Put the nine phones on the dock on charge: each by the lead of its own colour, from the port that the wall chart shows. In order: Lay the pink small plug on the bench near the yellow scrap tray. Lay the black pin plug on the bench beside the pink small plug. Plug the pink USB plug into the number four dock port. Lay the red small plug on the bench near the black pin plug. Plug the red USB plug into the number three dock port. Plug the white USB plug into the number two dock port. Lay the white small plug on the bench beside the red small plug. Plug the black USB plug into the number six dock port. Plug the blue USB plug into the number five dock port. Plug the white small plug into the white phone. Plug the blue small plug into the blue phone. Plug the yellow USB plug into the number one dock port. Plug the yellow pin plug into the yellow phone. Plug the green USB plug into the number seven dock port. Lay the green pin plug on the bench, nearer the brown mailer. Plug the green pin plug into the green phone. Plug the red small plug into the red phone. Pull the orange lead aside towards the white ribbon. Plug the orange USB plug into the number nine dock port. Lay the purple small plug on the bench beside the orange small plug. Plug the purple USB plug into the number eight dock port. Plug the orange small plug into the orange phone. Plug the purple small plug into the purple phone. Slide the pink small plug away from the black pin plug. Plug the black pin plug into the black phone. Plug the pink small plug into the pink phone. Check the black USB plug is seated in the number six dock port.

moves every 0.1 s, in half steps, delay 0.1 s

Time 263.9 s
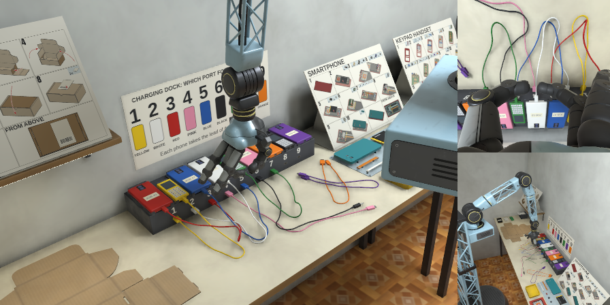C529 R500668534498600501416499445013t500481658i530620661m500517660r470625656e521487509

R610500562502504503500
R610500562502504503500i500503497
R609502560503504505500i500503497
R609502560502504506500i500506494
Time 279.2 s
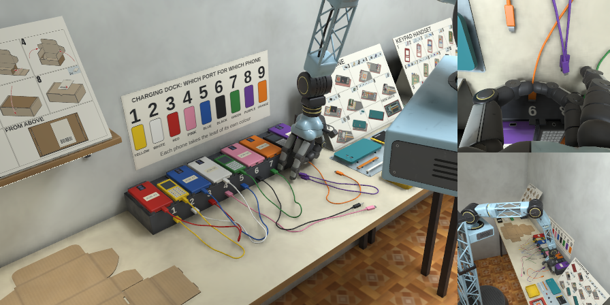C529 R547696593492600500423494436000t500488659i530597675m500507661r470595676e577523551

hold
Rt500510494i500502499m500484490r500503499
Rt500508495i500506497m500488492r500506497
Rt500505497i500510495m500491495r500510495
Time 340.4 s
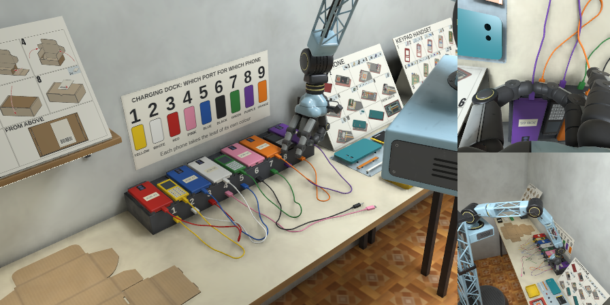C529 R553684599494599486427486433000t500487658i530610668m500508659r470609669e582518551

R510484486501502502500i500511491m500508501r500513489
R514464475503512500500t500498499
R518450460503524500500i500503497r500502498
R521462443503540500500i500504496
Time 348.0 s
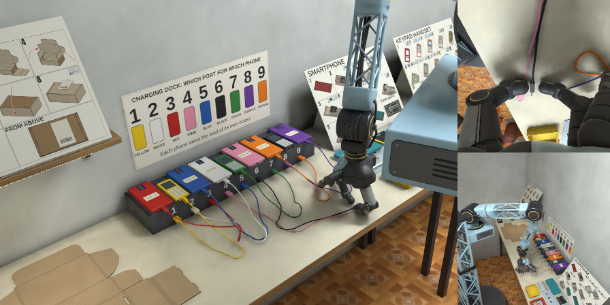C529 R573700531507599509456495590017t500479658i530624657m500519660r470623658e589521552

R491504521
R491504521e489502498
R491502521t500501500
R492500513
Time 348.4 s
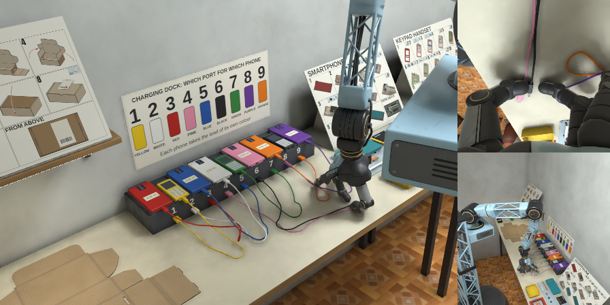C529 R571700536507599509456495590016t500479657i530624657m500518660r470623658e585520552

R494494502
R491490494
R489488491
R490492493
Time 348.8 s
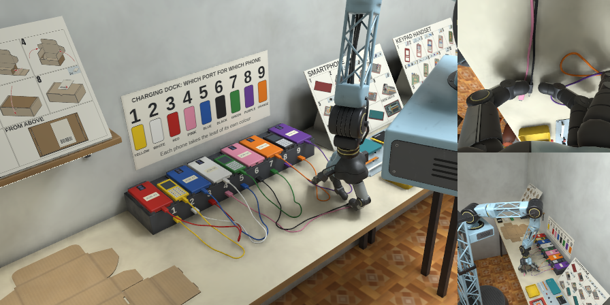C529 R569699536507599509456495590015t500480658i530624657m500518660r470623658e583519551

R495496496
hold
hold
hold
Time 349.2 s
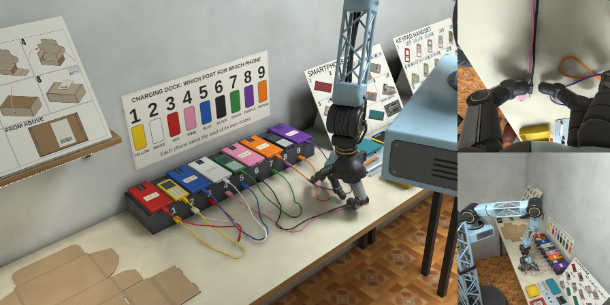C529 R568698535507599509456495590015t500480658i530624657m500518660r470623658e582518551

R517490500500518500500t500497500m500502500
R536482499500538500500
R550488498500550500500m500502500e571494506
R550498498500554500500
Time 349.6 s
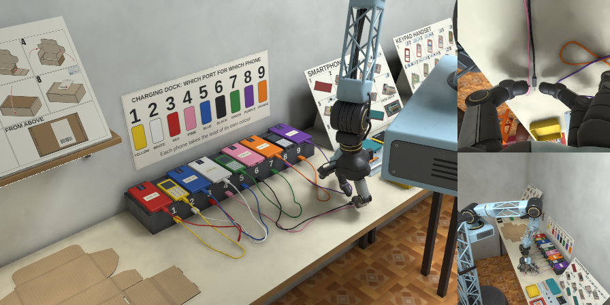C529 R574696535509599508479495598019t500478658i530624657m500520660r470623658e591516552

R542508500500542500500
R526514499498526501500
R513514498498516501500
R510512500500510500500
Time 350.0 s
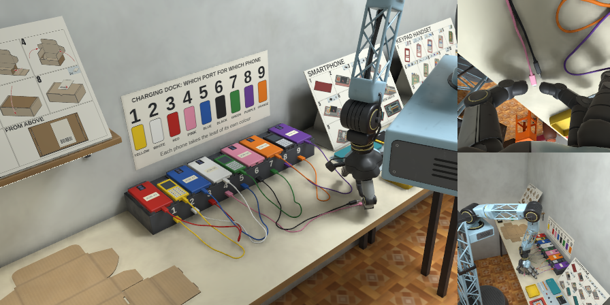C529 R581698535510599505502495600020t500477658i530624657m500520660r470623658e600518552

R506514501
R500516500
R499512498
R499508498
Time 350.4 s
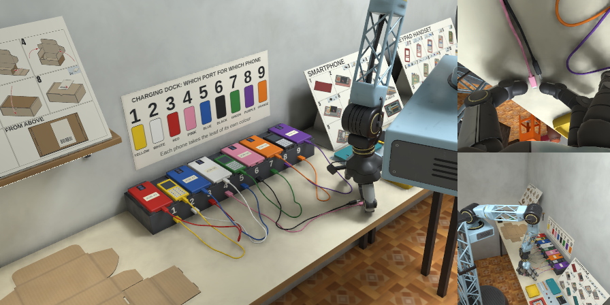C529 R581701535511599504505495600020t500477657i530624657m500520660r470623658e601522553

hold
hold
Rt500499502
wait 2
Rt500503501m500497500
Rt500504501m500495500
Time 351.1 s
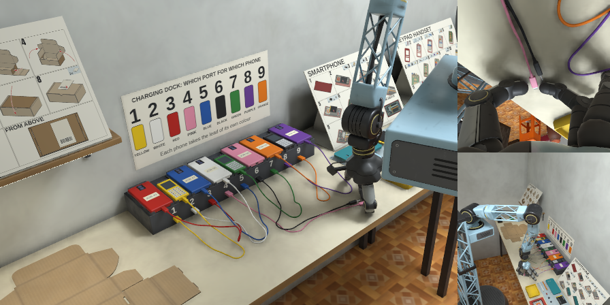C529 R581701534510599504504495600018t500478657i530624657m500520660r470623658e601522553

hold
Rt500503501m500495500
Rt500502501m500495500
Rt500502501m500495500
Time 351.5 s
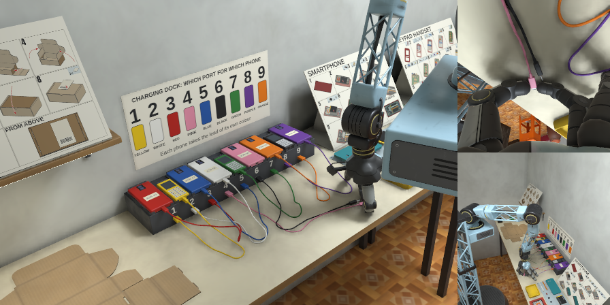C529 R581701534510599504504495600010t500482657i530624657m500515660r470623658e601522553

Rt500499500m500498499r500501499
Rt500502498i500494505m500495496r500498502
R501504502t500505497i500493506m500491494r500494505
Rt500506497i500492506m500489494r500491507
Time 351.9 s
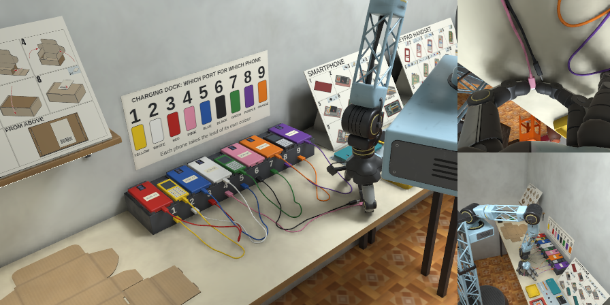C529 R581701535510599504504495600007t500482656i530620661m500512659r470620661e601523553

R502498499504498499500t500506498i500492506r500491507
R504492492512496499500i500492506r500494504
R509488481513490501500t500506498i500492505r500497502
R515492470507482500500t500507497i500492505m500490495e537514501
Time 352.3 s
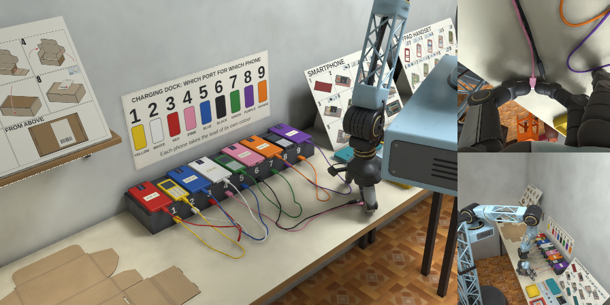C529 R582700533510599510501489599006t500483657i530611668m500511659r470607671e606524553

R513500466503480500500i500492505
R510506473502484499500i500492505
R509506481500488500500i500492505m500489495r500502498
R506504488500492500500i500492504
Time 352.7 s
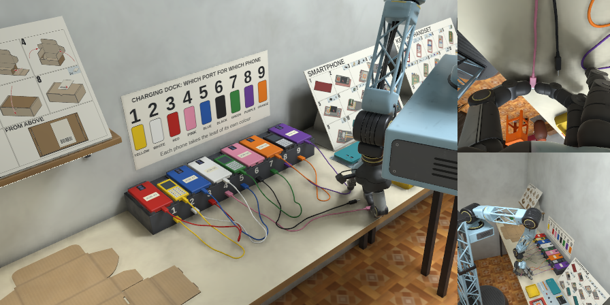C529 R585700528509599513489488599005t500483657i530605671m500511659r470606672e610526553

R504502492
Rt500508497i500493504
R500502497i500492504m500489494
hold
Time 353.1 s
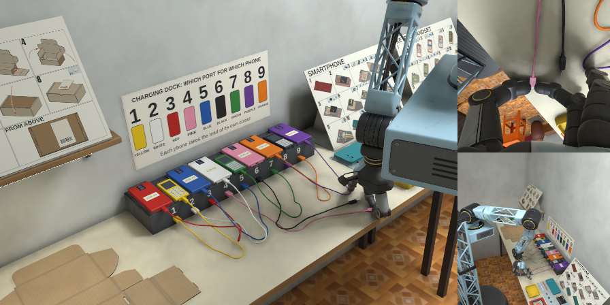C529 R585700527509599514487487598005t500483658i530604672m500511660r470602674e611527554

hold
Rt500506496i500496502m500490494r500503498
Rt500502498i500507496m500497497r500513491
Rt500497500i500516489m500505500r500520485
Rt500495500i500516489m500508500r500519487
Rt500494501i500514489m500509501
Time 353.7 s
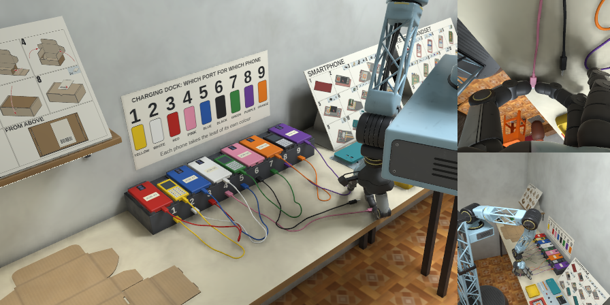C529 R585700526509599514487488598006t500483657i530610668m500512659r470608670e611528554

Rm500505501r500506495
Rt500496501r500507494
hold
Rt500497501
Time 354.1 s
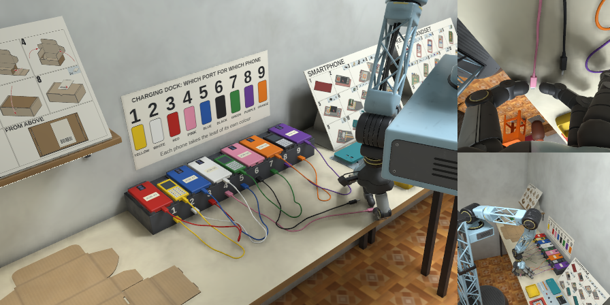C529 R585701526509599513487488598018t500479657i530624657m500520660r470623659e610527554

Rr500501499
R500498500
R500494500
R495482503500496500500t500500501
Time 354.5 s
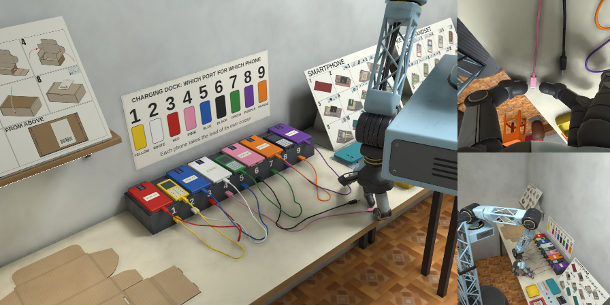C529 R585700526509599513487488598020t500477658i530624657m500520661r470625657e610527554

R484464509497492500500t500501500
R465458520494484499500
R443464533493474497500e405436487
R438476537493472497500t500501500
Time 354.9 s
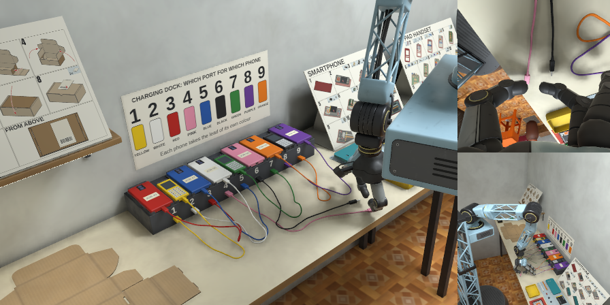C529 R580693530508599512477490597020t500477658i530624657m500520661r470625657e603518552

R451484528493480497500
R472490515494488499500
R484492512497492500500
R492496506
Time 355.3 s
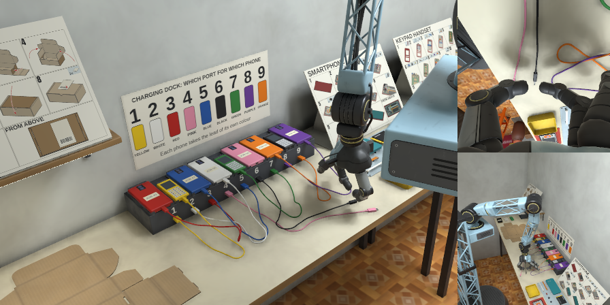C529 R571690535508599509464495593019t500478658i530624657m500520661r470625657e585510549

hold
hold
hold
R493500497500484500500
